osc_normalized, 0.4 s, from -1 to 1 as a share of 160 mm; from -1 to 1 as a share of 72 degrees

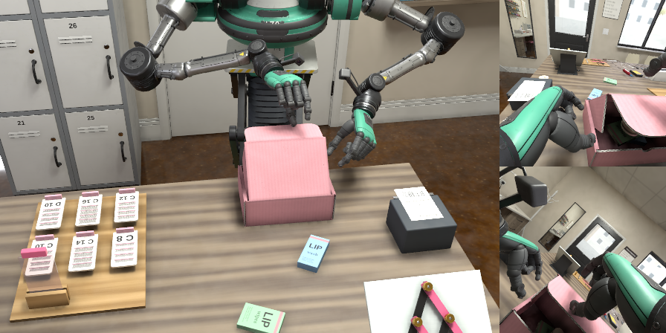R 455 66 212, 63 23 -74, 63 40 66, 35, tips 15 13 124, 15 82 126, 6 43 74, -10 41 66, -21 39 60. L 478 160 116, 37 -64 -67, -92 -36 -17, 33, tips 15 -14 124, 15 -79 125, 6 -44 75, -10 -41 66, -21 -39 60. Base. Camera 1628 -25 937, -80 -2 -60, -3 100 0

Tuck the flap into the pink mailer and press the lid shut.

[0.000, 0.000, 0.000, 0.000, 0.000, 0.000, 0.23, 0.000, -0.010, 0.006, 0.000, 0.000, 0.000, 0.000, 0.000, 0.000, 0.000, 0.000, 0.000, 0.000, 0.000, 0.000, 0.154, -0.033, -0.056, 0.095, 0.120, -0.136, 0.31, 0.000, 0.000, 0.000, 0.000, 0.000, 0.000, 0.000, 0.000, 0.000, 0.000, 0.000, 0.000, 0.000, 0.000, 0.000, 0.000, 0.000, 0.000]
